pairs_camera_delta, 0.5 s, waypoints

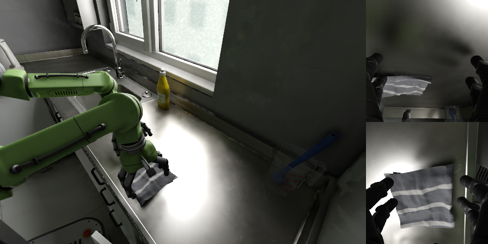R -108 173 516, 9 77 63, -79 44 -43, 96, tips 18 -56 147, 18 56 147, -18 56 147, -18 -56 147. L -196 85 692, 37 88 30, 56 -47 68, 126, tips 18 72 147, 18 -72 146, -18 -72 146, -18 72 146. Camera 513, 5 -81 -59

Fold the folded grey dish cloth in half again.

R: position x=+34 y=+18 z=-1 rotation rx=-5.5 ry=-2.3 rz=+4.6 grip=+1 thumb thumb_x=+0 thumb_y=+0 thumb_z=+0 index index_x=+0 index_y=+0 index_z=+0 middle middle_x=+0 middle_y=+0 middle_z=+0 ring ring_x=+0 ring_y=+0 ring_z=+0 | L: position x=+0 y=+0 z=+0 index index_x=+0 index_y=+0 index_z=+0 middle middle_x=+0 middle_y=+0 middle_z=+0 ring ring_x=+0 ring_y=+0 ring_z=+0
